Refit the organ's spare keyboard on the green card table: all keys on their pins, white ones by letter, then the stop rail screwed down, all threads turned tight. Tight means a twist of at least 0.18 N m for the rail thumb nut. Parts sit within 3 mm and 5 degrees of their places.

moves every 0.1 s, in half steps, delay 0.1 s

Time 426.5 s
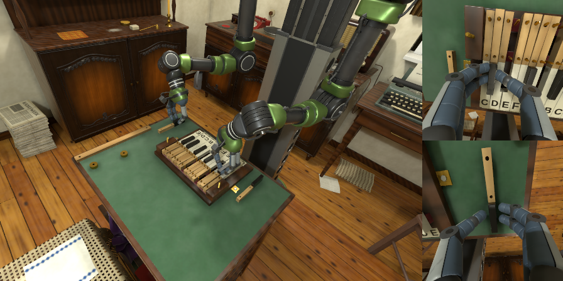C542 R479646446496600496429500571021t500480646i512519646m488518646e546593499 L525640375496599484429508570006t500511644i512488647m488488646e613594416

R500502500t500505500i500496500m500495500 L502502502t500501500i500499500m500499500
Rt500505500i500496500m500495500 L500500502t500502500i500498500m500498500
R502502502t500505500i500496500m500495500 L500498502t500503500i500497500m500497500
R502500502t500501500i500496500m500501500 L504492499t500503500i500497500m500496500
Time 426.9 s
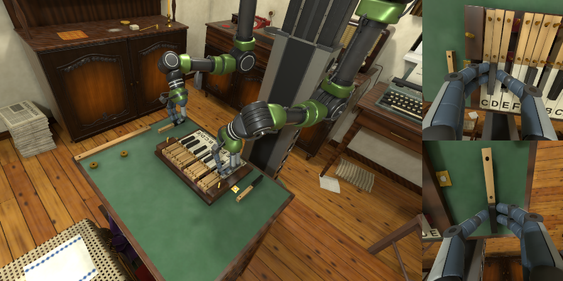C542 R478647446496600496429500571012t500485646i512515646m488514647e546593499 L525640375496599484429508570010t500514644i512486647m488486646e613594416

Rt500502499i500499500m500499499 L516474499502500500500
R502496500t500513494i500492497m500490496 L536456494506500499500t500502500i500497500
R505484495t500524487i500483492m500481491 L569452487510500498500t500502501
R512466487t500530482i500477488m500475488 L602460482513500495500t500502501m500499500
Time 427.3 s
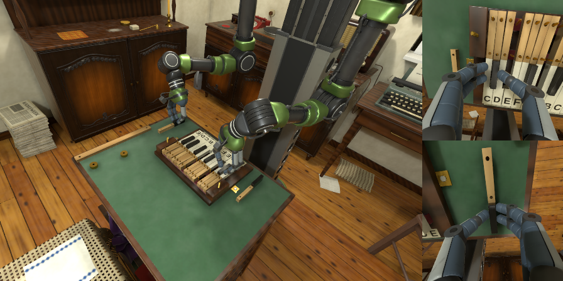C542 R479647446496600496429500571009t500487645i512513647m488513647e546593499 L528636374496599486429507570016t500517644i512483647m488483646e614594417

R523438466t500528483i500476488 L622478480517500494500t500502501
R539418444502500502500t500527484m500475488 L624492477517500494500
R549414424 L601516482516500497500
R555426414502500502500 L571536487511500496500
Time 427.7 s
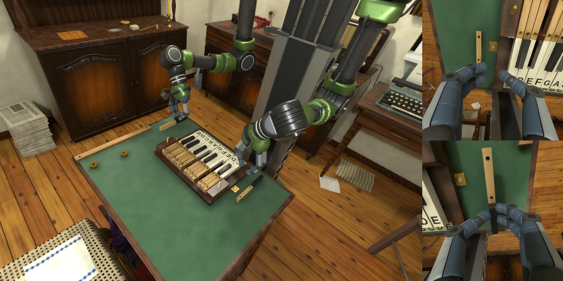C542 R483636440495600497429499571006t500489644i512513646m488513646e544593500 L549632370498600496429502570020t500519646i512482647m488482647e619593424

R556452410500500502500 L538544494505500497500
R558474410500500502500 L516540499
R558490410502500502500 L504524501
R560496409
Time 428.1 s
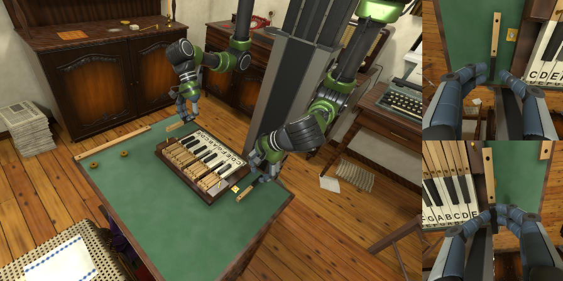C542 R491628426494600498429497571006t500489644i512513646m488513646e540593500 L556638369499600500429500570020t500519646i512482647m488482647e620593425

R560500409500500502500 L502502502
R560500409500500502500
R558498410500500502500
R558498410500502502500
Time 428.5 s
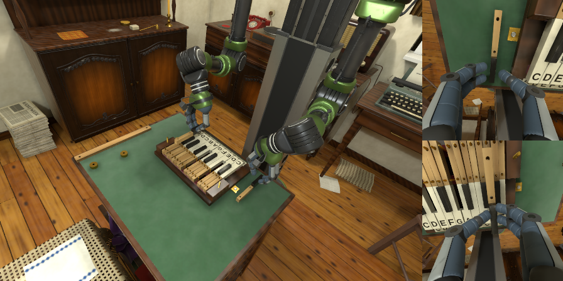C542 R502628409492600500429495571006t500489644i512513646m488513646e534594494 L556640369500600500429500570020t500519646i512482647m488482647e620593426

R558498410500502502500
R558498410500500502500
R556498410500500502500
R554498417500500502500
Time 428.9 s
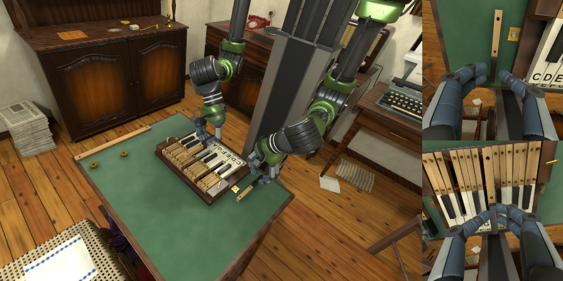C542 R512628393491600501430493571006t500489644i512513646m488513646e531593484 L556639369500600500429500570020t500519646i512482647m488482647e620593426

R543498433500500502500t500526485i500476487
R531500454
R517512476500500500500
R507522492
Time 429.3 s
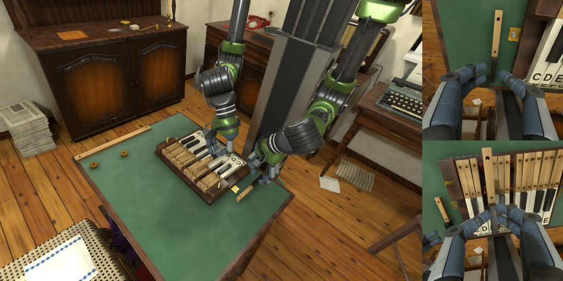C542 R520628380489599503430491571006t500489644i512513646m488512646e530591474 L556640369500600500429500570020t500519646i512482647m488482647e620593426

R500526502
R498522502
R500514502
hold
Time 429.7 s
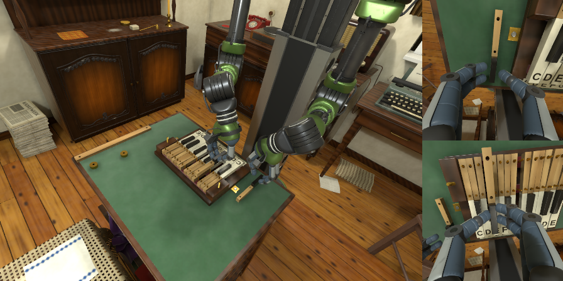C542 R520632379490599503430491571006t500489644i512513646m488512646e530591473 L556639369500600500429500570020t500519646i512482647m488482647e620593426

hold
hold
R502504502500500498500 L498506502
R502508502 L497512503
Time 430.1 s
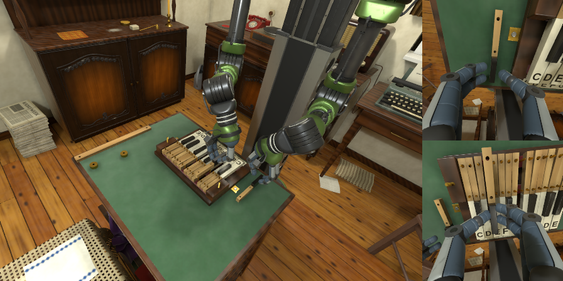C542 R520633379490599502430491571006t500489644i512513646m488512646e530591473 L556640369500600500429500570020t500519646i512482647m488482647e620593426

R502512502 L497520503500498500500
R502512502 L498524502
R502512502 L500526502
R500512502 L500522502
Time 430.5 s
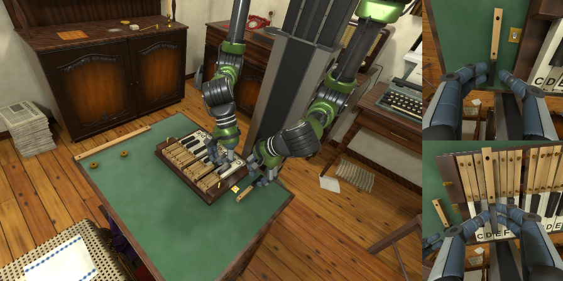C542 R521635379491600503430492571006t500489644i512513646m488512646e530591474 L555643369500600500428500570020t500519646i512482647m488482647e620593426

R500512502 L500516502
R500510502t500525486i500476487m500475487 L500510502
hold
hold
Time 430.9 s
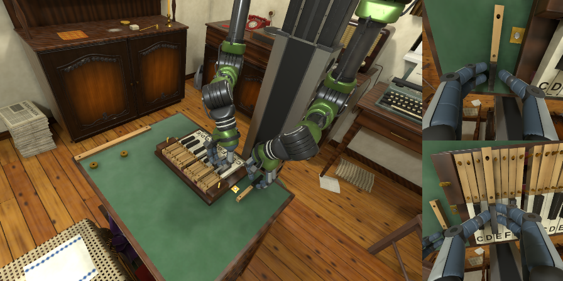C542 R521637379491600503430492571006t500489644i512513646m488512646e530592474 L555646369500600500428500570020t500519646i512482647m488482647e620593426

hold
R500500502t500520490i500481491m500480491 L500500502t500496500i500505500m500504500
Rt500507497i500493497m500493497 L500502502t500495500i500506500m500505500
Rt500499500i500501500m500501500 Lt500495500m500505500
R500500502t500498500i500502500m500502500 L500502502t500495500i500506500m500505500
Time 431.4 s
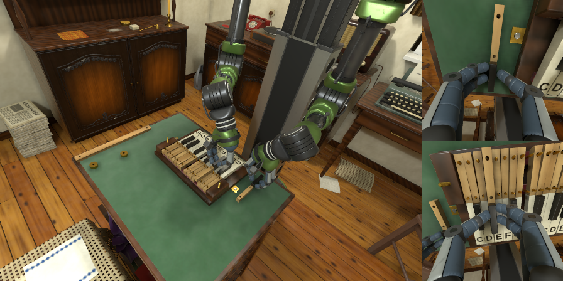C542 R521637379491600502430492571008t500488644i512513646m488513646e530592474 L555647369500600500428500570013t500515646i512486647m488485647e620593426

R500498502t500497500i500503500m500503500 Lt500495500i500506500m500505500
R498492502498498500500t500497500i500504500m500504500 Lt500499500i500502500m500501500
R489472506491488506500t500489500i500509500m500509500 Lt500488494i500510495m500509496
R476456513482474512500t500490501 L500496502t500477487i500519490m500517491
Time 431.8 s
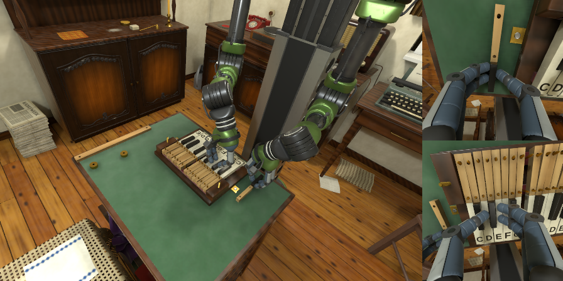C542 R521637379490600502430492571015t500484645i512517646m488517646e530592474 L555647369500600500428500570009t500514646i512488648m488487647e620593426

R450454523473450524500 L497486505t500470481i500525486m500523487
R425464533469426535500 L490470508t500472483m500523488
R408478538471412543500 L471446517498500498500
R402490540478408550500 L450424525m500524488
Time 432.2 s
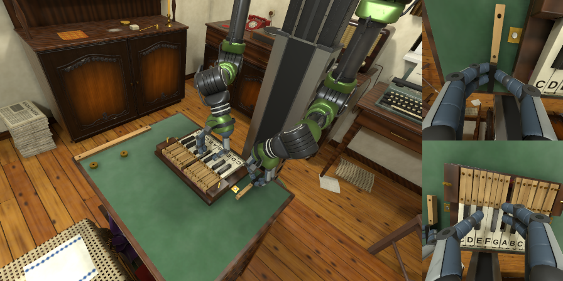C542 R511629382478596481412489546031t500475645i512524646m488524647e531593481 L554644370500600500428500570005t500511644i512488647m488488646e620593426

R400498538487410552500 L430410536497502497500
R399502536495412554500 L419410542
R399500534506414554500 L411424544497500497500
R401500534512416555500 L409446544498500498500
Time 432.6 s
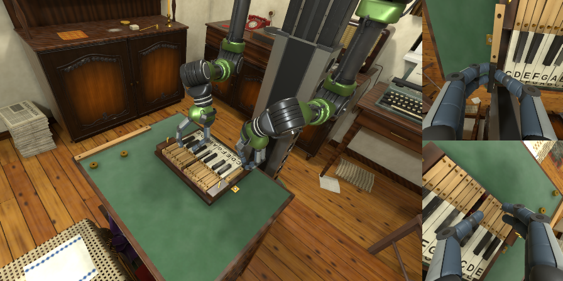C542 R490629389466583456410458491032t500475645i512524646m488524647e531593487 L540628376502600498429503570005t500511644i512488647m488488646e616594419

R401498534520418553500 L409470544497500497500
R399498534526420552500 L410486546498500498500
R397498533531422549500 L412494546497500497500
R397498533536422545500 L412498546
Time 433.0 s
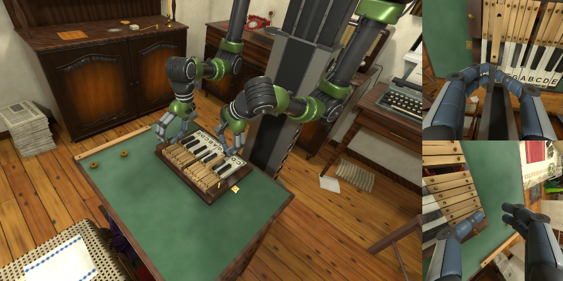C542 R475629394464579450437440451032t500475645i512524646m488524647e529593485 L526624383504600496429506570005t500511644i512488647m488488646e609594414

R399496532541420540500 L417498541498502498500
R399498532549420536500 L424500537498502498500
R396498531551418530500 L443508529
R396496529556416525500 L465518520498500500500
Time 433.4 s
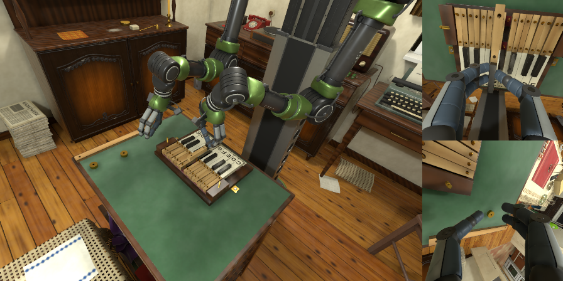C542 R454629400471584455490450414032t500475645i512524646m488524647e521591477 L510624391506600494430509570005t500511644i512488647m488488646e597592410

R396494529559412516500 L486532509t500474485i500526486
R396496529561410509500 L497542503
R395502527561408499500 L500540502
R399516524561410491500 L502530502
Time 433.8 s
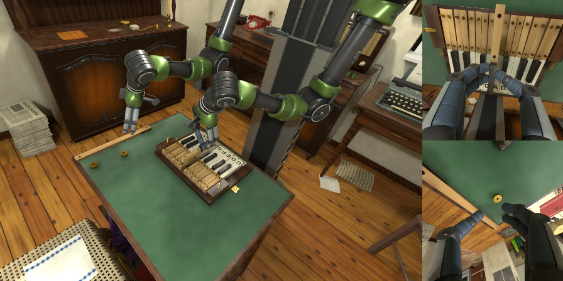C542 R439629405483594472535479409032t500475645i512524646m488524647e513588470 L508630392506600493430509570005t500511644i512489647m488488646e596592410

R418542520552426485500 L500516500
R443566512540448485500 L502506500
R471568506523470491500
R490552500
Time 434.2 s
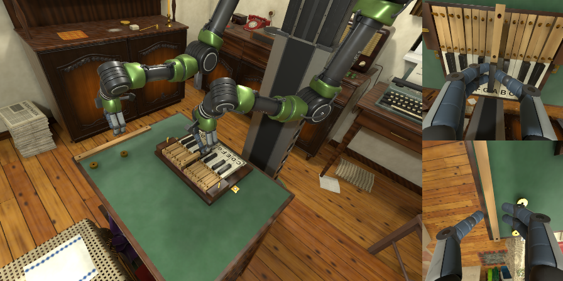C542 R425639410500600499570499429032t500475645i512524646m488524647e499580459 L508633392506600494430509570005t500511644i512489647m488488646e597592411

R500528498
hold
hold
hold
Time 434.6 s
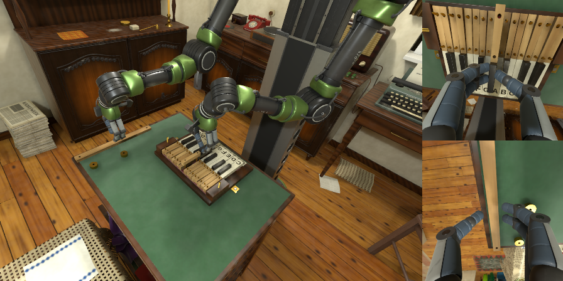C542 R425643409500600500571500430032t500475645i512524646m488524647e498579458 L508633392506600493430509570005t500511644i512489647m488488646e597592411

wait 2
R504504501500502500500 L502502502502498500500
R504512501 L502506500504498499500
R504520499 L502510500504498499500
R504524499 L502512500
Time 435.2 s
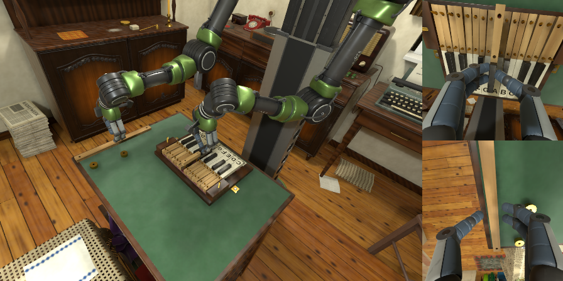C542 R425644409500600500571500429032t500475645i512524646m488524647e498579458 L508633392506600495429508570005t500511644i512489647m488488646e597592411

R504524499500500498500 L502514500
R502522502 L502516502
R500516502 L502514502
R502510502 L502512502
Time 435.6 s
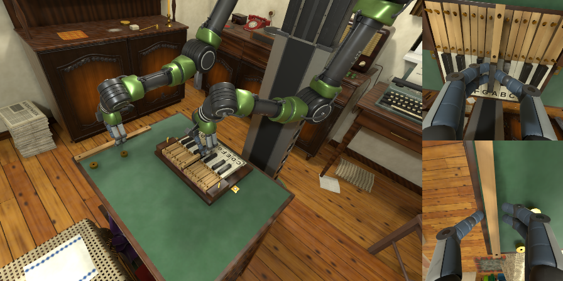C542 R425648409500600500571500429032t500475645i512524646m488524647e498578457 L508636391507600496429508570005t500511644i512489647m488488646e597592411

hold
hold
L502500500
hold
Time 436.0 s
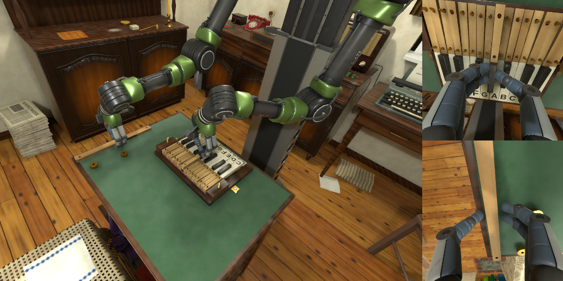C542 R425650409501600500571499429032t500475645i512524646m488524647e498578457 L508638391507600496429508570005t500511644i512489647m488488646e598592411

Lt500475486
Rt500504500i500496500m500496500 Lt500481490i500520490m500519491
R500500502t500505500m500495500 L502500502t500493497i500507497m500507497
R500502502t500505500i500496500m500495500 Lt500501500i500499500m500499500
Rt500505500i500496500m500495500 Lt500502500i500498500m500498500
R502500500t500505500i500496500m500495500 Lt500503500i500497500m500497500
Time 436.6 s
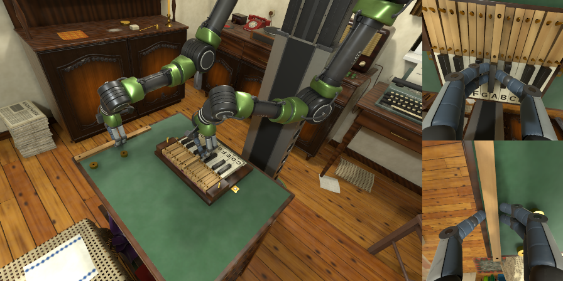C542 R425650409501600500571499429023t500480646i512520646m488519647e497578457 L508638392507600496429508570009t500513645i512487647m488487646e598592411

R502500500t500505500i500496500m500495500 Lt500503500i500496500m500496500
Rt500500499i500499500m500500499 L502492500t500505500i500495499m500496500
Rt500512495i500492497m500491496 L508474488500498502500
R504496501t500523489i500483494m500482493 L518456470500496502500t500503501i500498500
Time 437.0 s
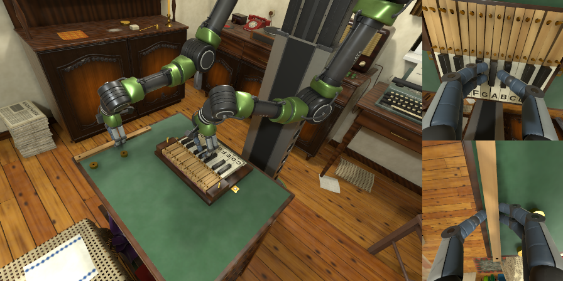C542 R425650409500600500571499429019t500482646i512518647m488518647e497578457 L508637391507600496429508570017t500517645i512483647m488483646e598592411

R510478498500496500500t500531483i500477489m500476489 L536452439500494502500
R521458493500488500500t500529484m500476489 L553458413503492503500
R548430484500472500500i500477489m500475489 L565474394503490503500
R576410473502456500500t500527486 L569486385501488504500
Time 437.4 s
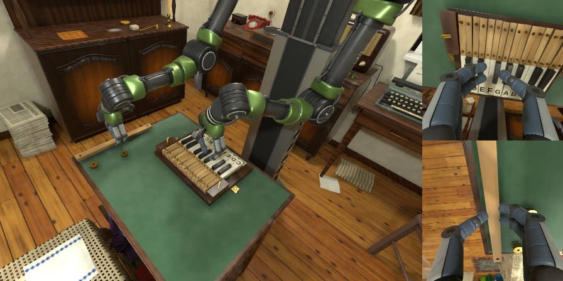C542 R427646408501600500574499432015t500485644i512517646m488517646e499579458 L514630380505600497426506567021t500520646i512481647m488482646e599592410

R597406465502442500500 L569496383501488504500
R608420460502436498500 L569498385501488504500
R610450460502432498500 L567500383501488504500
R610476460501432496500 L564498388501490504500
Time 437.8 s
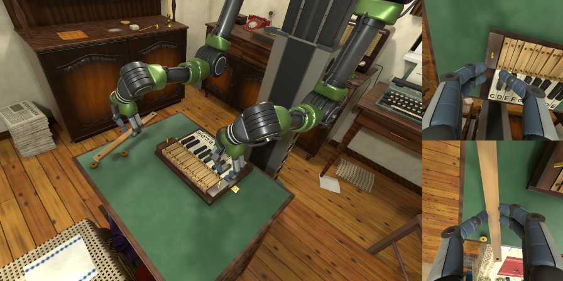C542 R443631402501600501592499461015t500485644i512517646m488517646e510585463 L526629360502600499421502561021t500520646i512481647m488482646e601593407

R610494460501432496500 L555500406501490504500
R610498460499432496500 L542498429
R612500459499432496500 L524498460500496500500
R612498459499432496500 L511498483
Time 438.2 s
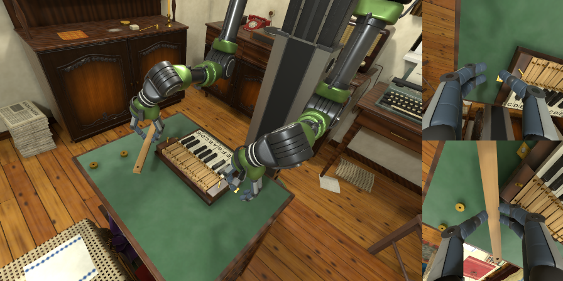C542 R462630395502600502600498502015t500485644i512517646m488517646e519589468 L535629344500600500418500557021t500520646i512481647m488482646e601592401

R610498460499432496500
R610498460499434496500
R610500460499434494500
R606500463499436494500
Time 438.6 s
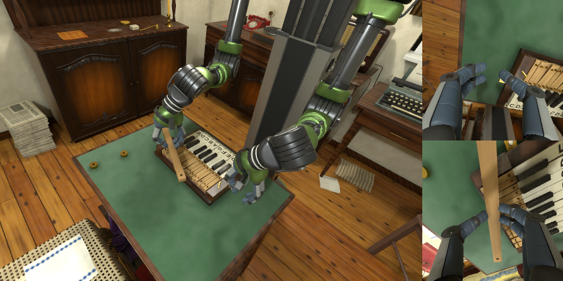C542 R482630387503600504591496541015t500485644i512517646m488517646e525591472 L536629342500600500418500557021t500520646i512481647m488482646e601592400

R591498468499444494500
R570498475499456496500
R542500487499474496500
R520504496
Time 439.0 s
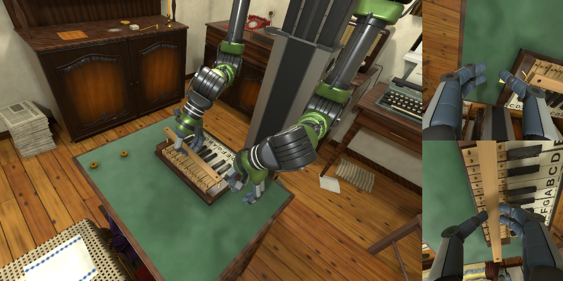C542 R497630381504600505573494568015t500485644i512517646m488517646e529591473 L536629342500600500418500557021t500520646i512481647m488482646e601592400

R504504501
R500504502
hold
hold
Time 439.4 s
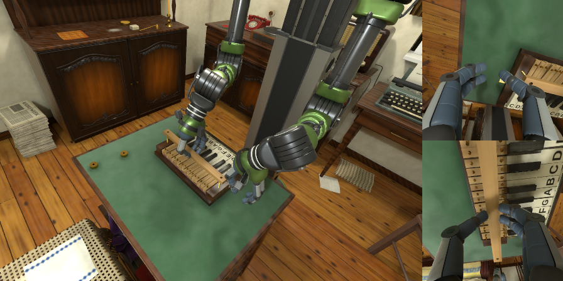C542 R498631381505600505571493570015t500485644i512517646m488517646e529591473 L536629342500600500418500557021t500520646i512481647m488482646e601592400

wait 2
R500502502
R498506502498498500500
R498508502
R498510502
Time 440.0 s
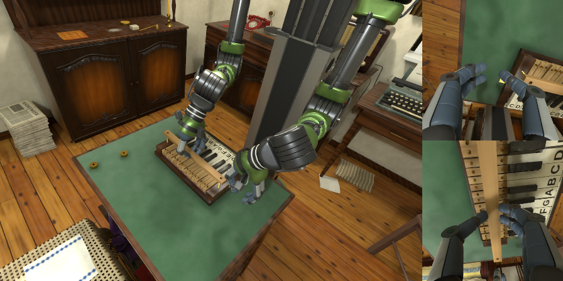C542 R498631381505600504570494571015t500485644i512517646m488517646e529591473 L536629342500600500418500557021t500520646i512481647m488482646e601592400

R498510500t500526487i500476489
R500512502
R500512502
R500512502
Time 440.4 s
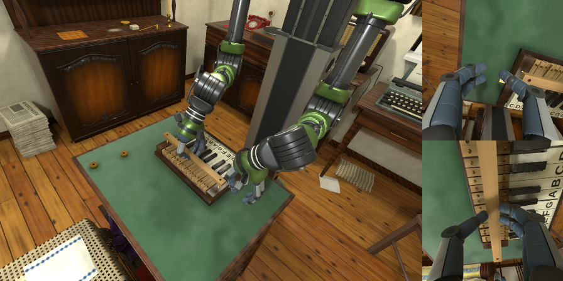C542 R498634381505600504570494571015t500485644i512517646m488517646e529591474 L536629342500600500418500557021t500520646i512481647m488482646e601592400

R500512502
R500512502
R500512502
R500510502
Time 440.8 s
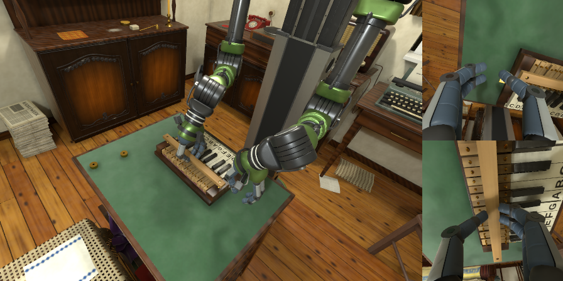C542 R498636381505600504570494571015t500485644i512517646m488517646e529592474 L536629342500600500418500557021t500520646i512481647m488482646e601592400

hold
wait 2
Rt500524489i500478490m500477490
R500500502t500511495i500490496m500489496
Rt500499500i500501500m500501500
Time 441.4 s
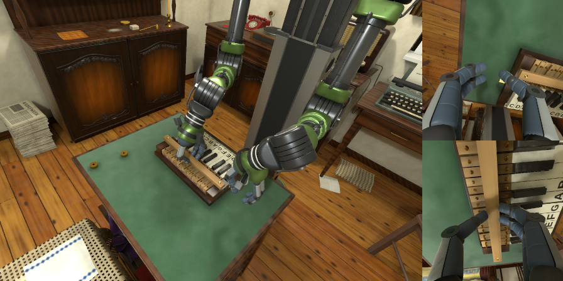C542 R498637381505600504570494571016t500484644i512517646m488517646e529592474 L536629342500600500418500557021t500520646i512481647m488482646e601592400

Rt500498500i500502500m500502500
R500496502t500498500i500503500m500503500
R498492502t500498500i500503500m500503500
R485482505
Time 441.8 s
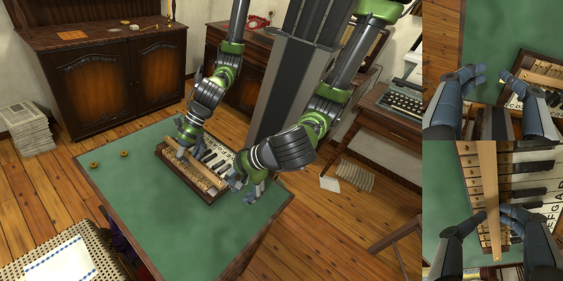C542 R498637381505600504570494571022t500481645i512520646m488520646e529592474 L536629342500600500418500557021t500520646i512481647m488482646e601592400

R463476508498502502500t500497500
R426480516498506502500t500497500m500501500
R394488523498510502500t500497501
R373494528498512502500
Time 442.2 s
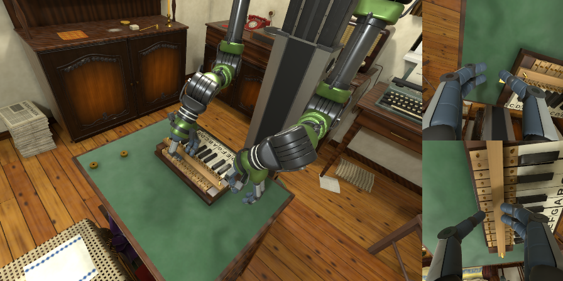C542 R490634382504600503572495570026t500478645i512522646m488522647e528591474 L536629342500600500418500557021t500520646i512481647m488482646e601592400

R368498531497512505500
R366498531497510505500t500499500
R367498529497510505500
R367498529499512504500
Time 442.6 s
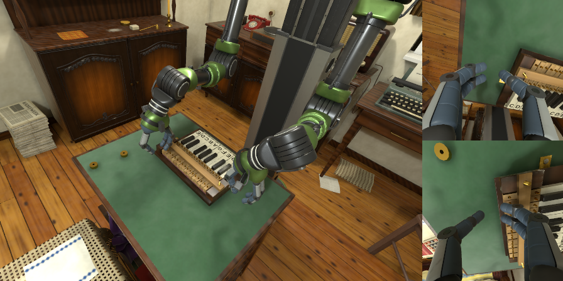C542 R466634387503600501576497565028t500477645i512522646m488522647e522590472 L536629342500600500418500557021t500520646i512481647m488482646e601592400

R367498529497512505500
R375498529497510505500
R391502526497508505500
R426518518499506504500
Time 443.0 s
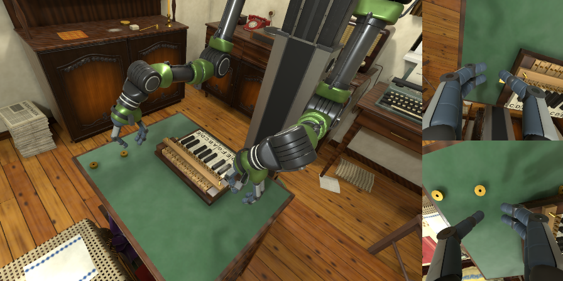C542 R443634392501600500580499559028t500476645i512522646m488522647e514588469 L536629342500600500418500557021t500520646i512481647m488482646e601592400

R461538510
R487546505
R498542500
R500526500
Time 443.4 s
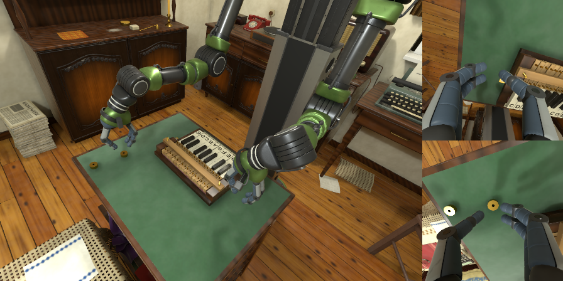C542 R436640393500600500582500558028t500476645i512522646m488522647e509587467 L536629343500600500418500557021t500520646i512481647m488482646e601592400

hold
hold
R502498502
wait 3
R502506502500502498500
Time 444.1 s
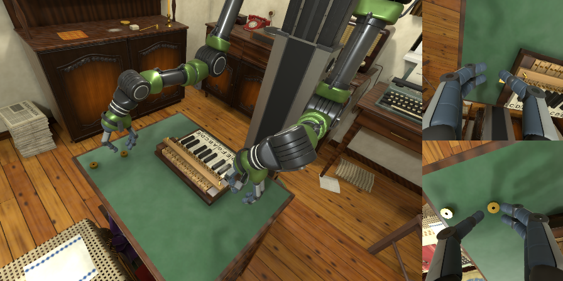C542 R436642393499600500582501558028t500476645i512522646m488522647e510587467 L536629342500600500418500557021t500520646i512481647m488482646e601592400

R502512502
R502520500
R502524500
R502526500
